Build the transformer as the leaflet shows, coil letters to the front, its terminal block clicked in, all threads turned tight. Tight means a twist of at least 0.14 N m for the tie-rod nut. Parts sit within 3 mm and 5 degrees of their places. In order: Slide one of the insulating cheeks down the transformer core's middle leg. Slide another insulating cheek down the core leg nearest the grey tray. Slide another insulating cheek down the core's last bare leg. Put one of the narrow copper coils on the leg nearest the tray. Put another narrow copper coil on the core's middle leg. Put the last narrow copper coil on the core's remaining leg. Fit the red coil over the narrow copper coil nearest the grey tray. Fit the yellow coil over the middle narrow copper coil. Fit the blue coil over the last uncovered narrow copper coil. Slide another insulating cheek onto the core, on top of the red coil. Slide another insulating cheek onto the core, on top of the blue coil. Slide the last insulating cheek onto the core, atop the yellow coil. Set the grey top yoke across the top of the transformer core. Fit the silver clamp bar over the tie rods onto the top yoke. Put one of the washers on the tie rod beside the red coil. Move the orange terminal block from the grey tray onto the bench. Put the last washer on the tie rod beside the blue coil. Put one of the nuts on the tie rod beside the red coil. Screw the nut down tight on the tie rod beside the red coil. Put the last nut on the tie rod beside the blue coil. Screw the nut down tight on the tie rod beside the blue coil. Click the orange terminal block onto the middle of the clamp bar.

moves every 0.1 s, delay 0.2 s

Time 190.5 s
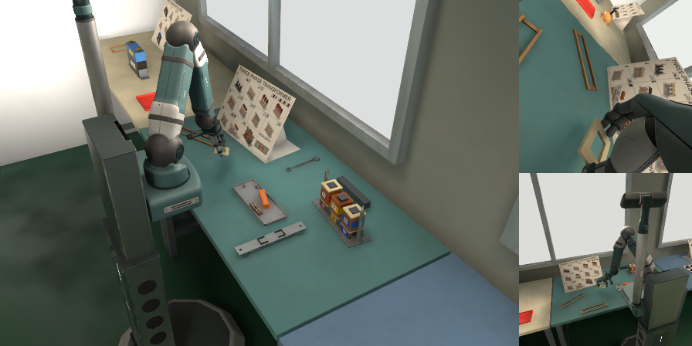C536 R462758647525597499508499600052t515513624i524582625m507579625e439623594

R560487459499520500500
R560486458499520500500
R560486457500520500500
R560486456500520499500
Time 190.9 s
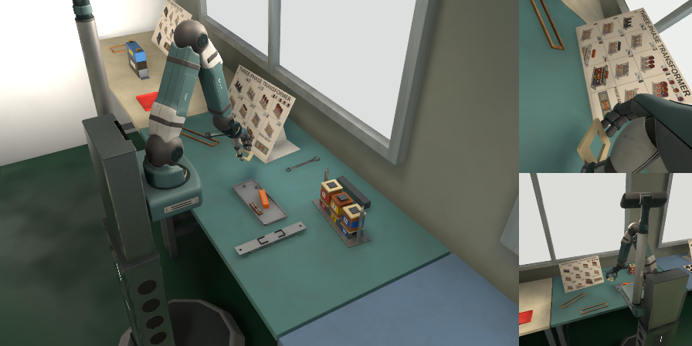C536 R483753633523597492533500594052t516513625i524582625m507578625e445620585

R559486456500519499500
R558486455500519500500
R559486455500518500500
R559486455500517500500
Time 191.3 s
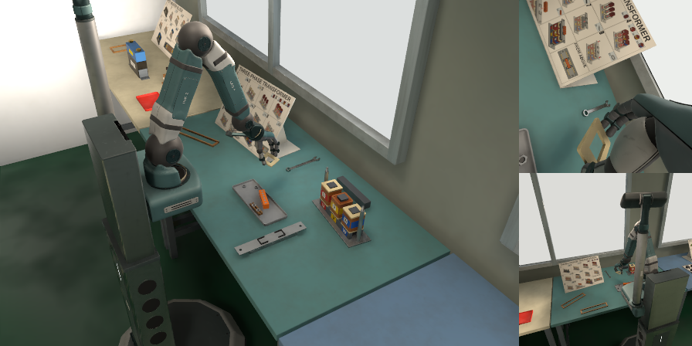C536 R509747614518597487562499579052t516513625i524582625m507578625e451617572

R558487455500516500500
R558487455500515499500
R557490455500514499500
R557494455500514500500
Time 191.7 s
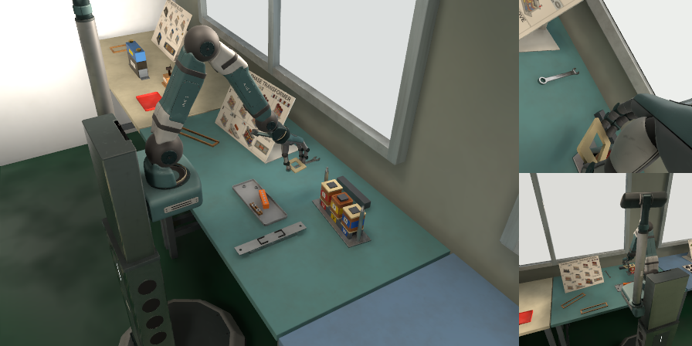C536 R530742598514598483577499563052t516513625i524582625m507578625e455618567

R555504456500512500500
R550513459500510499500
R542519465500508499500
R534520472500506499500
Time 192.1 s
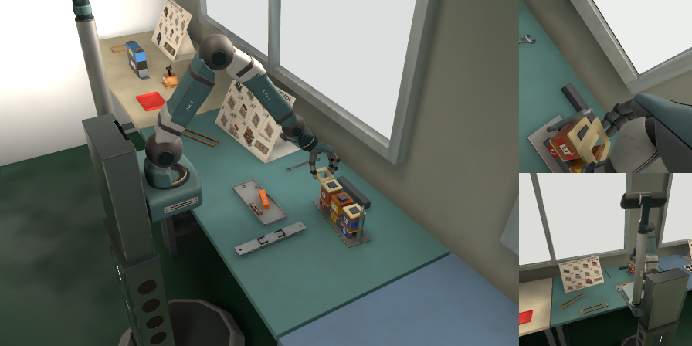C536 R553741581511598481588500548052t516513625i524582625m507578625e465622562

R524518480500504499500
R516515487500503499500
R508509493
R503503497t500506499
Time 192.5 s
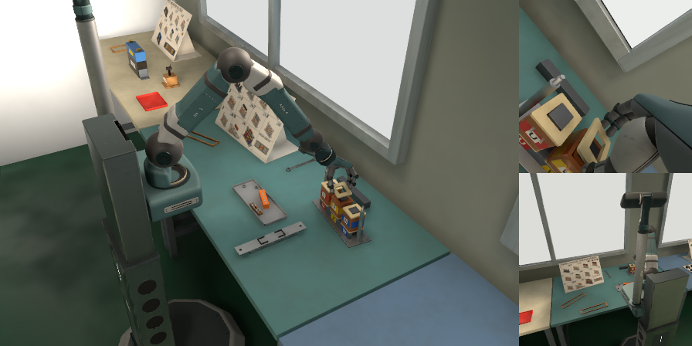C536 R566749571509598480592499540052t516513625i524582625m507578625e477631559

hold
hold
R502499492495495497500
R505498485489489495500t500505500i499496500m500499500
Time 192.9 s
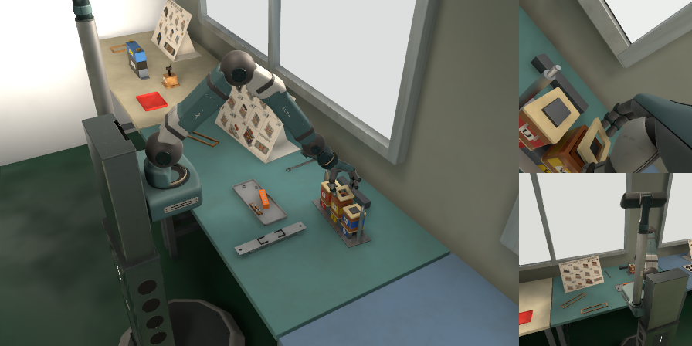C536 R567751570510597480592499539052t516513624i524582625m507578625e480633558

R505498482487488494500
R505500483488489494500t500504500i500497500
R504507488492493496500
R502513493496496499500t500503500i500498500m500499500
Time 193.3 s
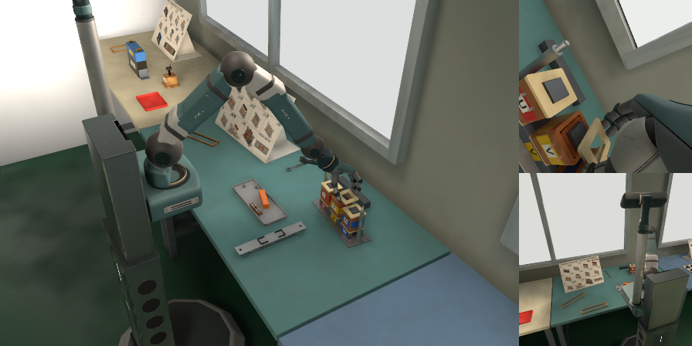C536 R570750562522592467584499554052t515513624i523582625m507578625e480633557

R501510497498498500500t500501500i500499500m500499500
Rt500499500i500501500m500501500
Rt500497500i500503500m500504500
Rt500495500i499505500m500506500
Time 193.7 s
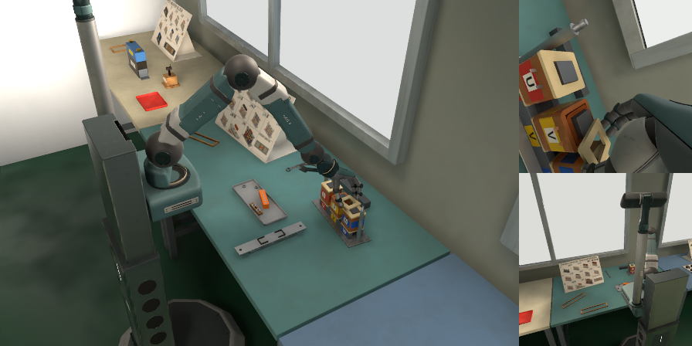C536 R571754561525590464582500557053t515512624i524583625m507578625e482635556

Rt500494500i500506500m500508500
Rt500496500i500502500
hold
Rt500506500i500494500m500495501
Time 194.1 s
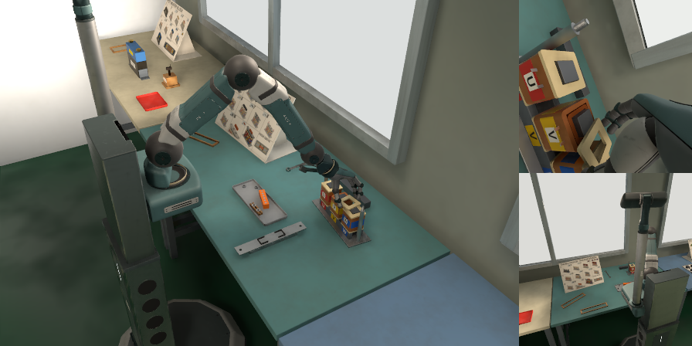C536 R571754561524590464582501557064t515507624i523588625m507585625e482635556

Rt500506500i500489500m500490501
Ri500494500m500495500
Rt500504500i500495500m500495500
Rt500503500i500499500m500499500
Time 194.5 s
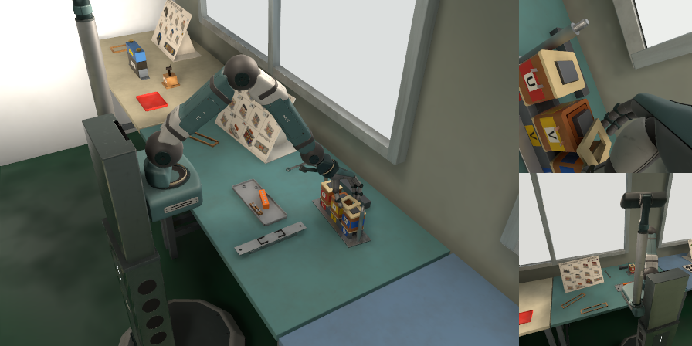C536 R571754561524590464582501557055t515510624i524581626m507580626e482635556

Rm500499500
hold
Rt500504500m500499500
Ri500498500
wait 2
R500500499504505502500
R501499499508510504500
R502499498509512505500
R502500498509512505500
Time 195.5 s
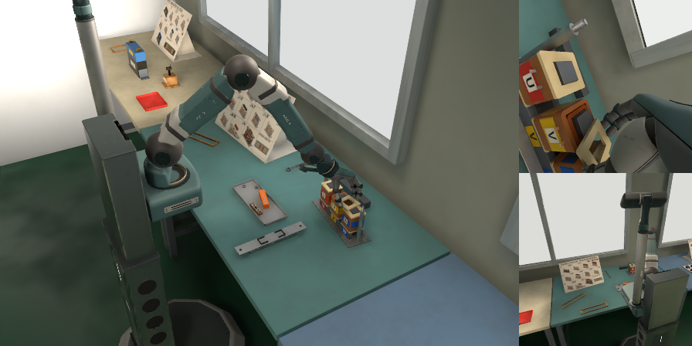C536 R570754561522591465584500555054t515511625i524581626m507579626e482635556

R501501499509512505500
R500503499508511504500t501503500
R500503499505506502500t501501500i500499500m500499500
Rt500499500i500501500m500501500
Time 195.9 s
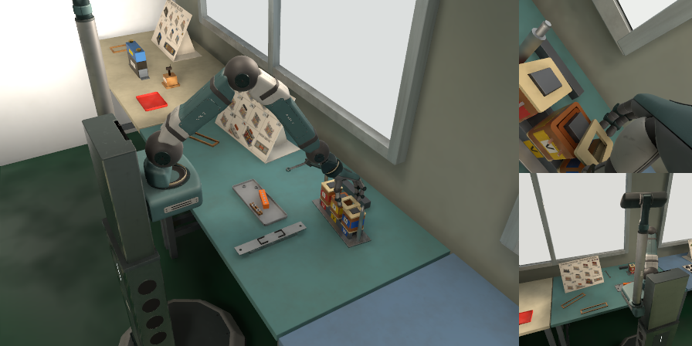C536 R571754560510596476592500539054t514511625i524581626m507580626e483635555

R499501500500500500500t500497500i500504500m500503500
R499501500t500496500i500505500m500504500
R500500500i500504500
Rt500499500m500504500
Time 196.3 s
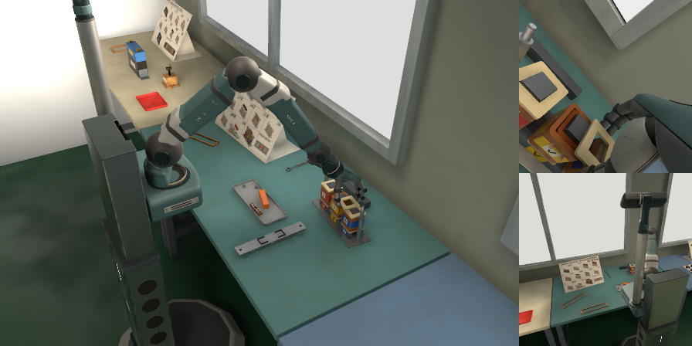C536 R570754560507598479594500534057t514509624i524582626m507582626e483636555

Ri500501500
Rt501506500i500496500m500495500
Rt501510500i500494500m500495500
Rt501505500i500496500m500495500
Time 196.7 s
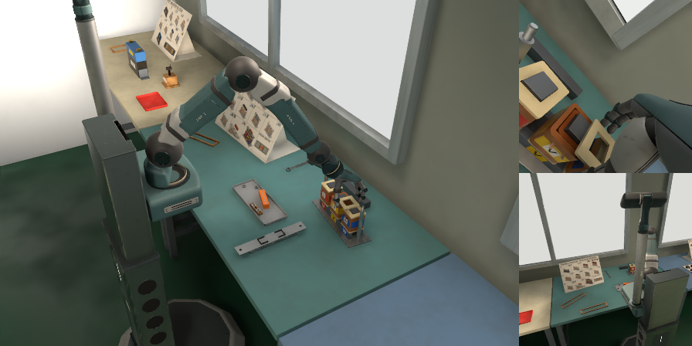C536 R570754560507598479594500534064t514507624i524586626m507586626e483636555

Rt500499500i500495500m500499500
Rt500502500i500499500m500497500
hold
Rt500505500
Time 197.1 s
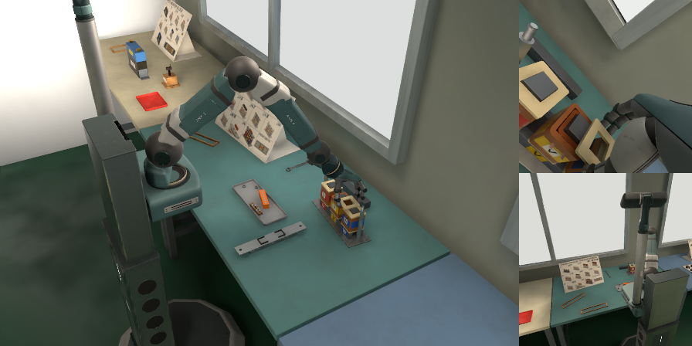C536 R570754560507598479594500534056t515511625i524582626m507582626e483636555

hold
hold
R499494503t500507500i500498500m500497499
R497489508501499500500i499497500
R494492515501498500500m500496499
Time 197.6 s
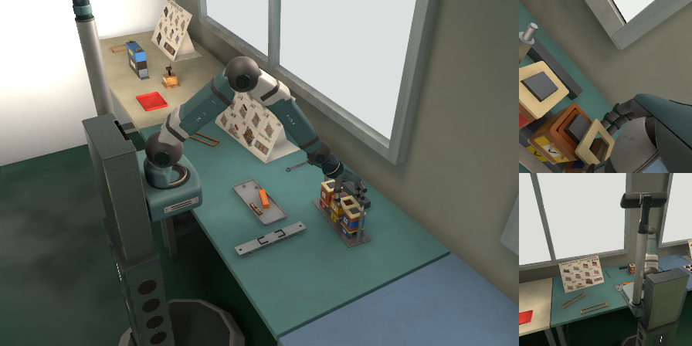C536 R570754560507598479594500534055t515511625i524582626m507581626e483636555

R493498519501497501500
R494501517
R496501513501498500500
R498501508
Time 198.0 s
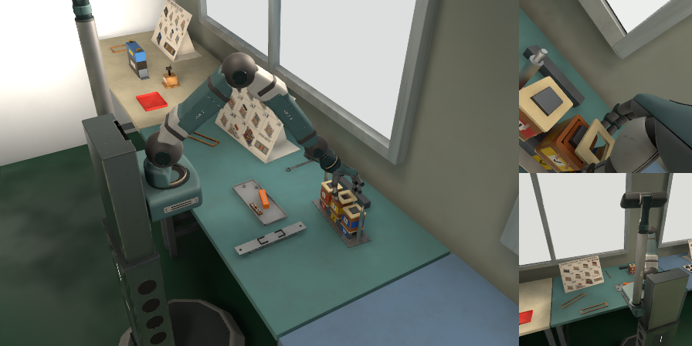C536 R568752566507598480593500536054t515512625i523581626m507581626e481633557

R499500503
hold
hold
R500503500
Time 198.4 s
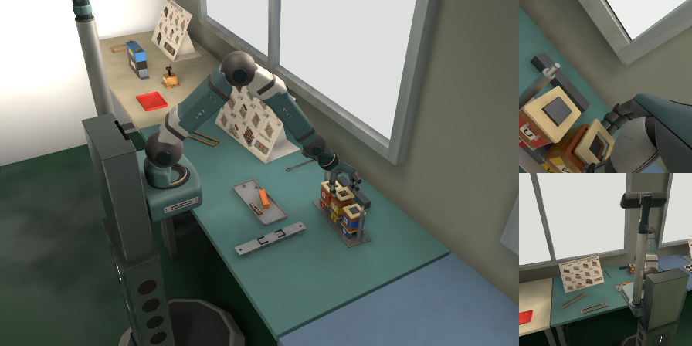C536 R567752569508598481593500538054t515512625i523581626m507581626e480633558

R500506500500500501500
R500506500
R500506500
R500506500
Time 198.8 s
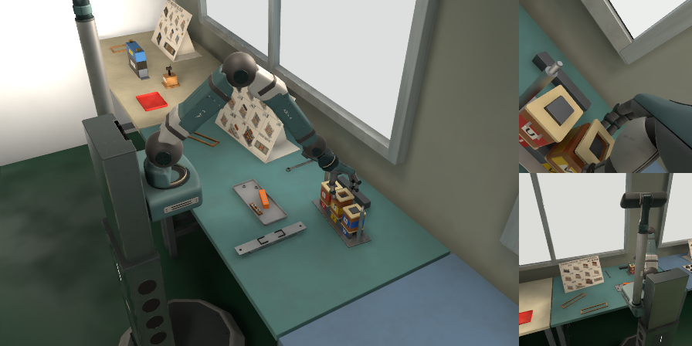C536 R567754569507598481593501537054t515512625i523581626m507581626e481634558

R500506500
hold
R500501499
hold
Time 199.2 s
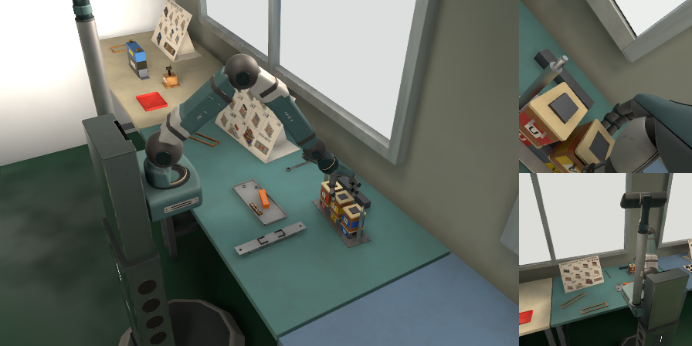C536 R567756570507598481593501537054t515512625i523581626m507581626e483635559

R500500500
hold
R500502500
R500503500
R500502500
hold
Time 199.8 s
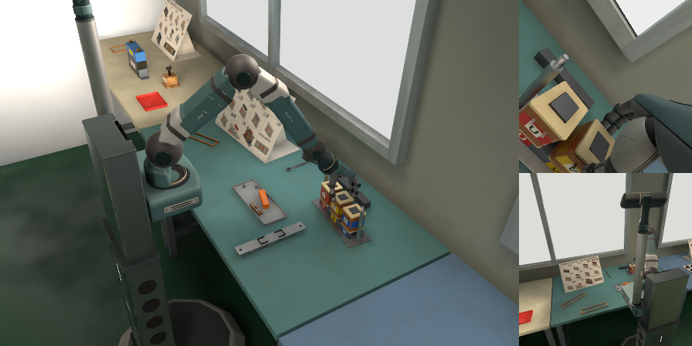C536 R567756569507598481593501537054t515512625i523581626m507581626e483636559

hold
R500501500t500503500i500499500m500498500
Rt501500500i501500500m500499500
Rt500498500i500502500m500502500
Rt500496500i500504500m500504500
Rt500494500i500506500m500507500
Rt500496500
Rm500503500
hold
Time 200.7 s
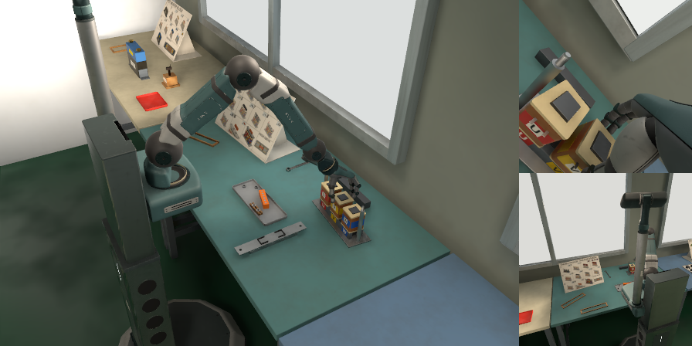C536 R567757569507598481593501537062t515508625i524585626m507585626e483636559

hold
hold
R501485503t500510500i500490500m500488500
R503472507500499500500
R508472518501498500500t500509499i500491499m500495499
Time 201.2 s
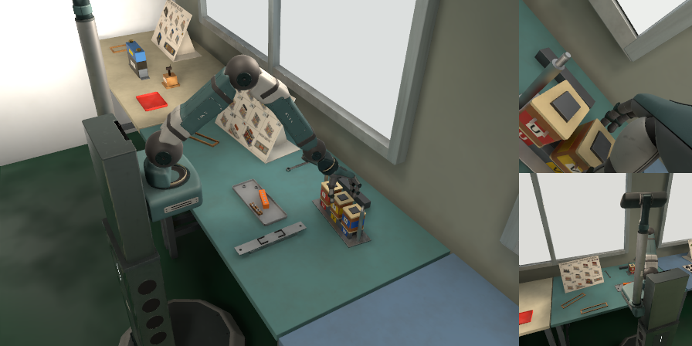C536 R567757569507598481593501537066t515506625i524587626m507588626e483636559

R514481529502498501500t500502499m500497499
R521495541503498501500t500502500i500498500
R524508550504497501500t500501500i500498500m500497500
R523520550504498501500t500502500i500499500m500499500
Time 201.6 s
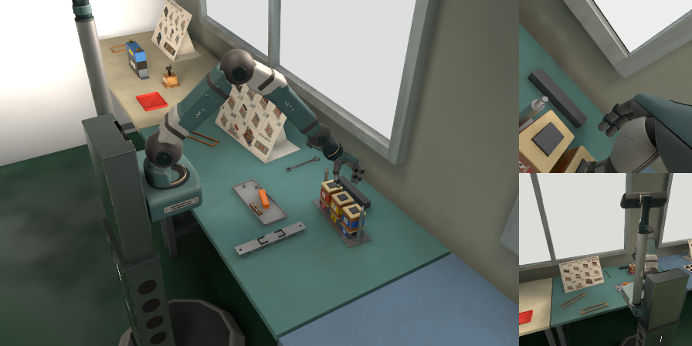C536 R572746579507598483592501540047t515515624i524577625m507578625e480633561

R520528545504498501500t500504500i500498500m500498500
R516532536t500501500i500501500m500500501
R512532528502498500500
R508528520m500501500
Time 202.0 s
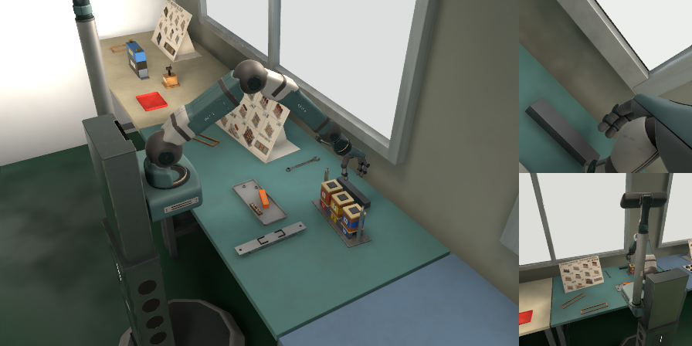C536 R582757600505599489590501543042t515518624i524575625m507576625e490648571

R505522513
R502512506
hold
R500500501
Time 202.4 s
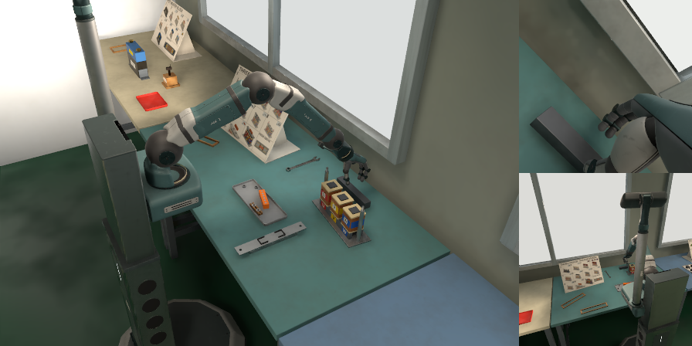C536 R585767606505599490590500544044t515518624i524576625m507577625e494656575

hold
R500502500
R500513498
R500524496
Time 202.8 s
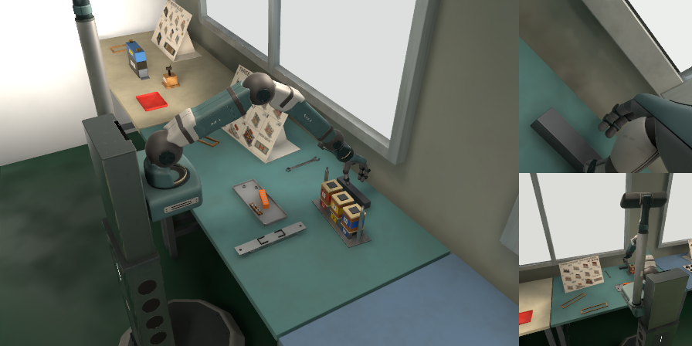C536 R585767606505599490590500544044t515518624i524576625m507577625e494657575

R500526497
R500522499
R499512500
R500504500500499499500
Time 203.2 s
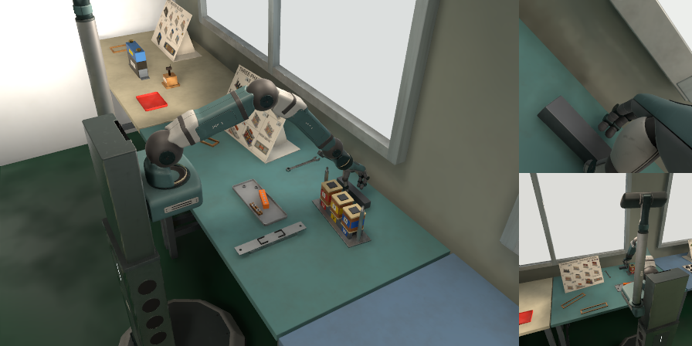C536 R585776605505599490590500544044t515518624i524576625m507577625e497661575

hold
R500500500500500500500t500506500i500494500m500494500
Rt500512500i500488500m500488500
Rt500512500i500488500m500488500
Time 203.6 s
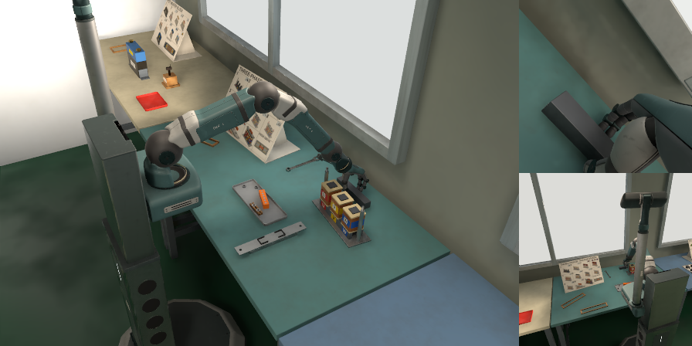C536 R585778605506599489589500545042t515519624i524575625m507575625e498664576

Rt500503500i500499500m500498500
Rt501513496i499496498m499496497
Rt503526491i498490496m499490495
Rt504532487i498485495m499486494
R500499500
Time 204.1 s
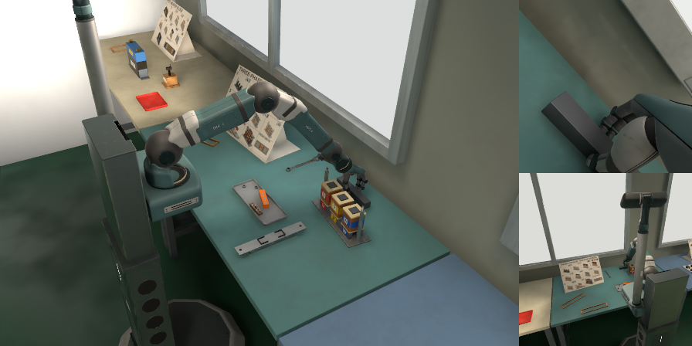C536 R584778605505599489589500545027t515526625i524568625m507568625e498664576

Rt503532487i498484495m499484494
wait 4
R502483498
R503466496500501500500
R508450491500502499500
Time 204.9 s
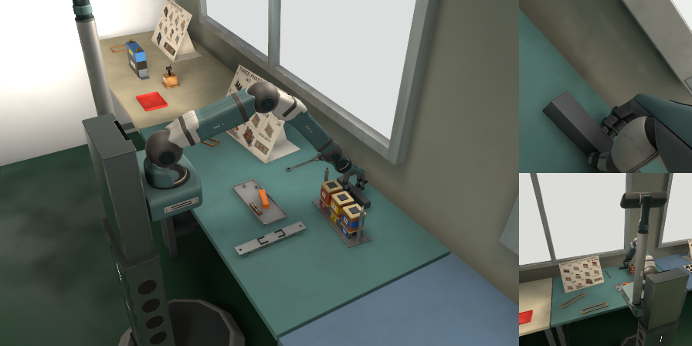C536 R584778605505599489589500545024t515528624i523567625m506567625e497663575

R511441486500503500500
R514441483500503500500
R515444482500503500500
R514447481500504500500
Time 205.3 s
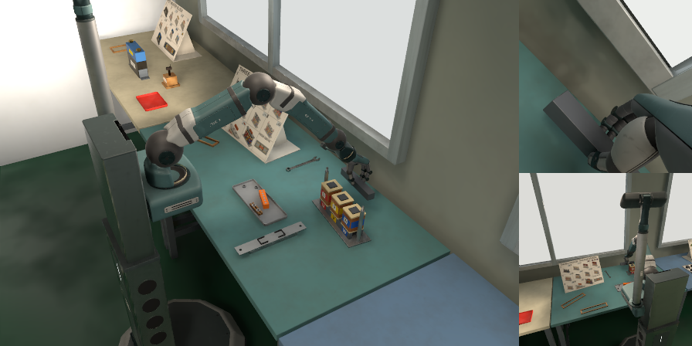C536 R587762602505599489591500542024t515528624i523567625m506567625e494654572

R514449482500504499500
R512456484
R509464487500502500500
R505477493t502531487
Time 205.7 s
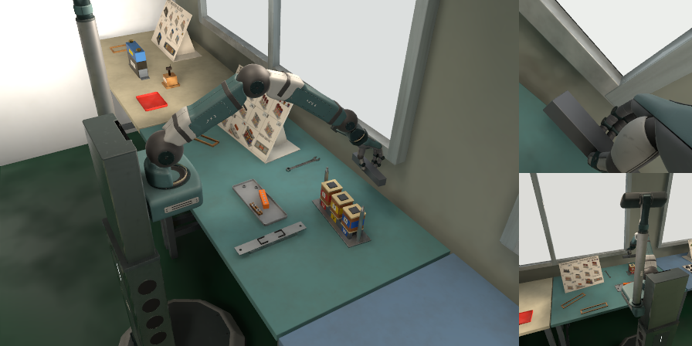C536 R594741594504599489593500538024t515528624i523567625m506567625e490646568

hold
hold
hold
hold
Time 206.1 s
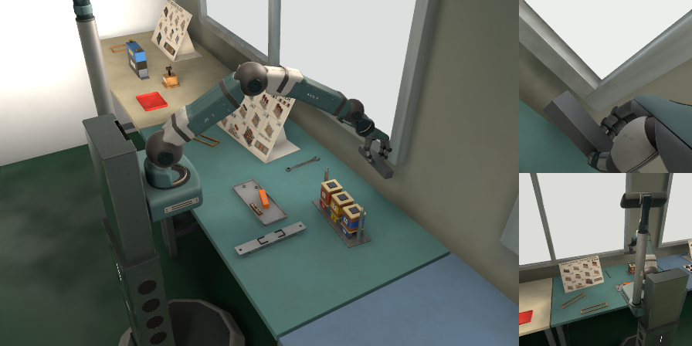C536 R596732591504599489593500536024t515528624i523567625m506567625e489644566

hold
R498495499
hold
hold
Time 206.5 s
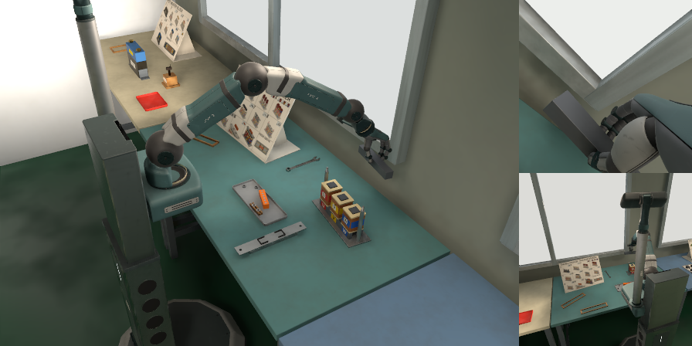C536 R596732591504599489593500536024t515528624i523567625m506567625e489644566

hold
R499495500 B499500500
B491500500
B477500500
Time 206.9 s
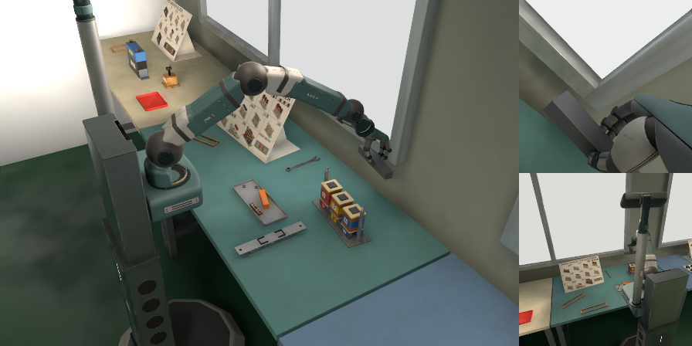C536 R596732591504599489593500536024t515528624i523567625m506567625e489644566

B462500500
B451500500
R497494499 B446500500
Rt501530488 B447500500
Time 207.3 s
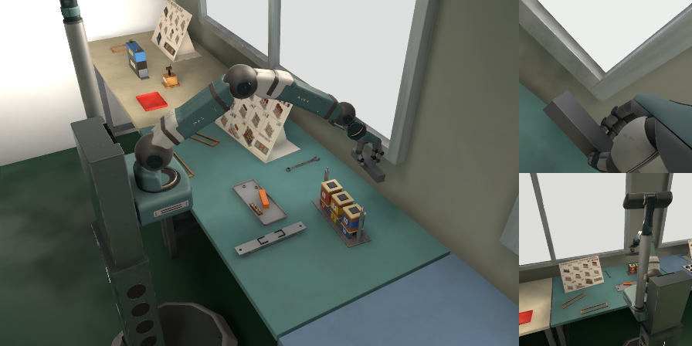C536 R586732585504599489593500536024t515528624i523567625m506567625e481644561

B453500500
B464500500
B480500500
hold
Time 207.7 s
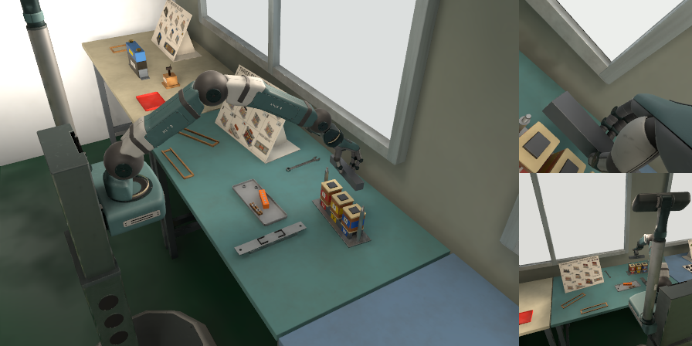C536 R567732574504599489593500536024t514528624i523567625m506567625e461644550

hold
hold
hold
hold
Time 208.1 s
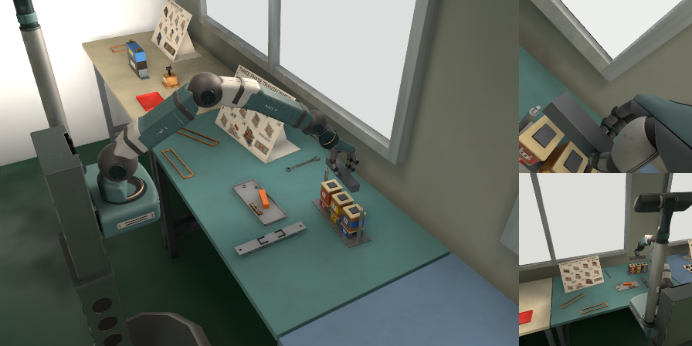C536 R565732573504599489593500536024t514528624i523567625m506567625e457644548

hold
hold
hold
hold
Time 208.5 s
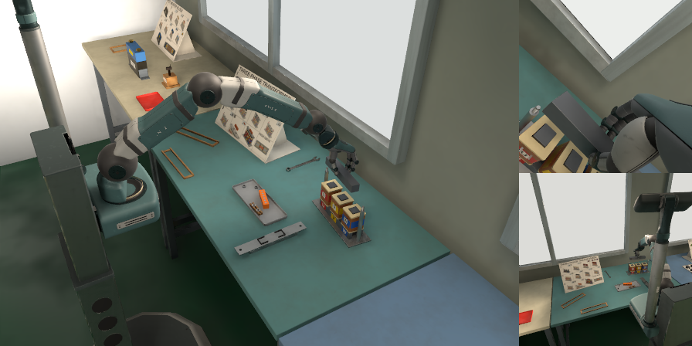C536 R564732573504599489593500536024t514528624i523567625m506567625e457644548

R499484499
R500477499
R501493496499499499500
R502518493498498499500
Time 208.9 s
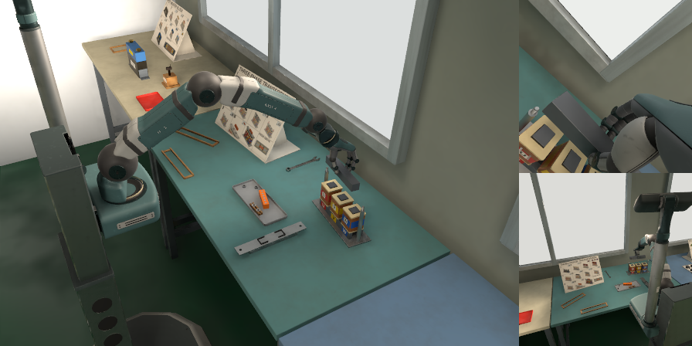C536 R565729573504599489593500536024t514528624i523567625m506567625e457643548

R504531492
R505529493498499499500
R502522496
R500515498
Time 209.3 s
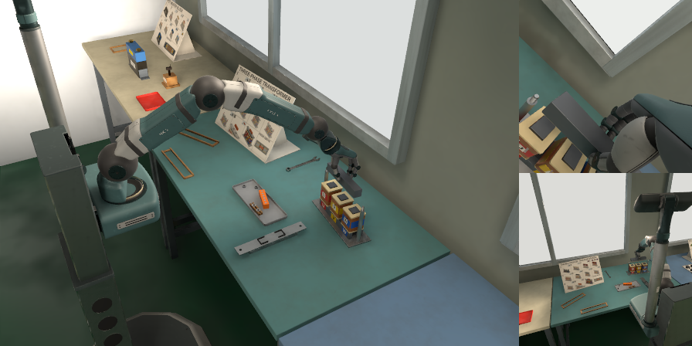C536 R566738570505599487593500537024t514528624i523567625m506567625e459646547

R499506499
hold
hold
hold
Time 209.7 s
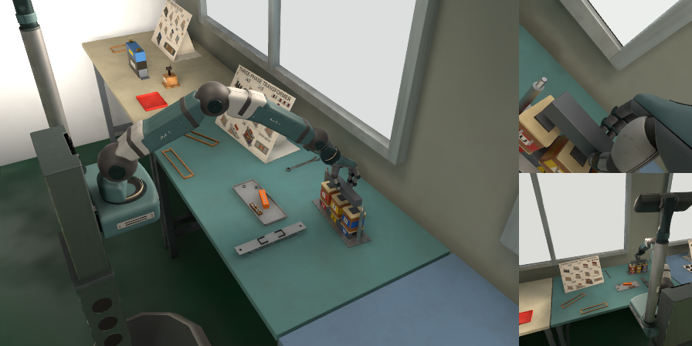C536 R567745569506599486592500538024t514528624i523567625m506567625e462651547

hold
R499499500
R498503500500500499500
R498505500
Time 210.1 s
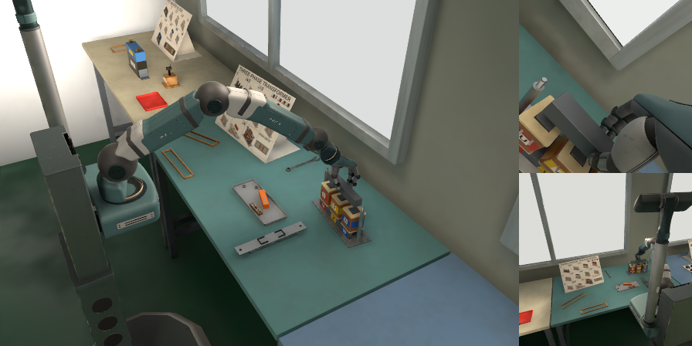C536 R567745569506599486592500538024t514528624i523567625m506567625e462651547

R499504499
R499503499
R499502500
R499499500
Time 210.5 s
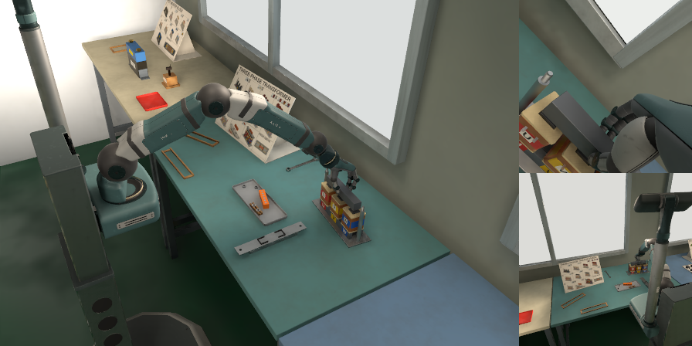C536 R567749569506599486592499538024t514528624i523567625m506567625e463652548

hold
hold
hold
R499496500
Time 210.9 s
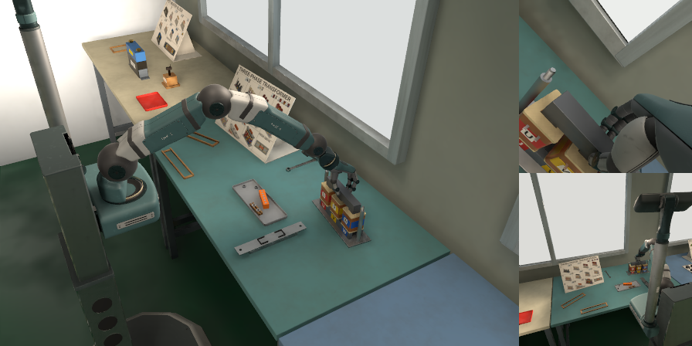C536 R567750569506599486592499538024t514528624i523567625m506567625e463653548

R499499500t501516496i499492498m500492497
Rt501500500i500499500m500499500
Rt500498500i500502500m500502500
Rt500497500i500504500m500504500
Rt500493500i500508500m500507500
